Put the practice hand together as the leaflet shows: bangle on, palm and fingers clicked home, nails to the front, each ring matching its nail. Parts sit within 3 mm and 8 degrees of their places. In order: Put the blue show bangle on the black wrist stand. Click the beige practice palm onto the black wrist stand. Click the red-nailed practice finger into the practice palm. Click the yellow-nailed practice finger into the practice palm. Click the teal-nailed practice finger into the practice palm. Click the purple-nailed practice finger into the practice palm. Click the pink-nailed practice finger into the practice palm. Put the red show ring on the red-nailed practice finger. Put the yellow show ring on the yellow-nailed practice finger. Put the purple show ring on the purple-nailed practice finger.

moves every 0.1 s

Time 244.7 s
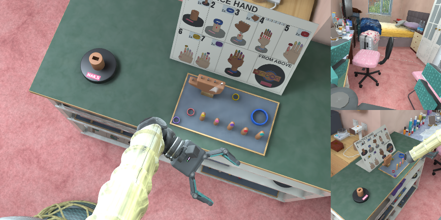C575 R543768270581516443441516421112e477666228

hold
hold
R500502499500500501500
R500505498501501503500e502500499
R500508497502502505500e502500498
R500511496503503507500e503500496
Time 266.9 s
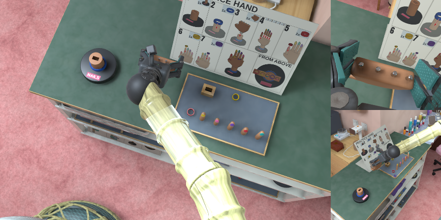C575 R501791368524572566594500466093e539702230

R451499512
R450498511
R450498511
R450498512
R450499512
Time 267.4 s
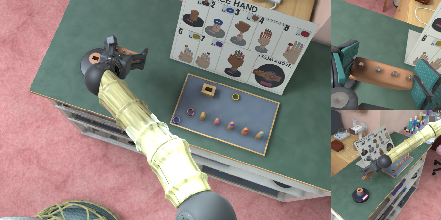C575 R474790375524572566594500466093e524697246

R450499512
R451499512
R454501512
R460503511
R472503509
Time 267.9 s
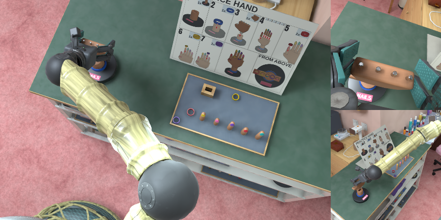C575 R449791382524572565594499466093e507695261

R483503506
R492502503
hold
hold
hold
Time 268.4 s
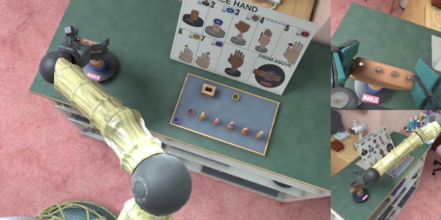C575 R446792383524572566594500467093e503696264

R500501499
R500504498501500500500
R500505498
R499505499
R499505499
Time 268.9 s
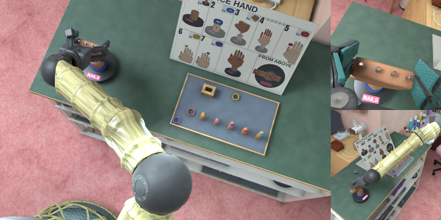C575 R446795383524571566594500467093e503696264

R499504499
R499502499
hold
hold
R499504500
R499509500499500501500
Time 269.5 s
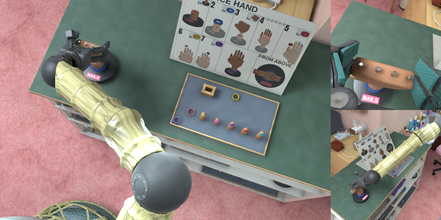C575 R446796382524571566594499467093e503697265

R499511500
R499511499
R499510499
R499511499
hold
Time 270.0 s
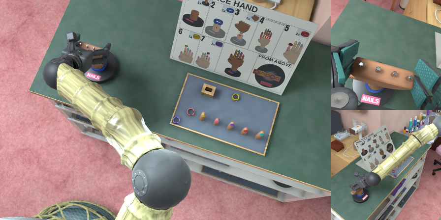C575 R446800383524571567594500467093e503698267

hold
R499506499
R498501498
R498499498
R498498498
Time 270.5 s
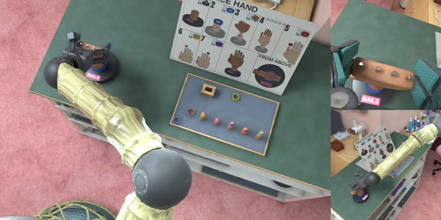C575 R446800383524571566594500467093e503698267

R498497498
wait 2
R499498499
R499499500500500500511
hold
R499499499
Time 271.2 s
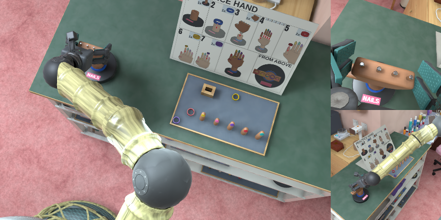C575 R446800383524571566594500467105e503698267

hold
R501499500
R499492500
R499483499500499500497
R505474495500497500500
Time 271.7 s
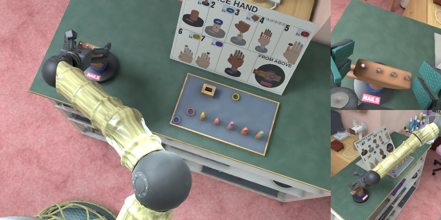C575 R446796383523571566594500467102e504697265

R514471491500494500493
R527477485500491500500
R538487480500489500494
R544497478500488500500
R546503478499487500495
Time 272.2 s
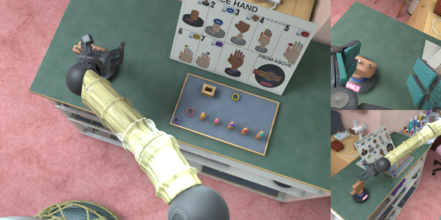C575 R462786374511571569599500484089e523696246

R546507478499487500500
R545509479500488500494
R544510479500488500500
R545510478499488500494
R546510477499488500500
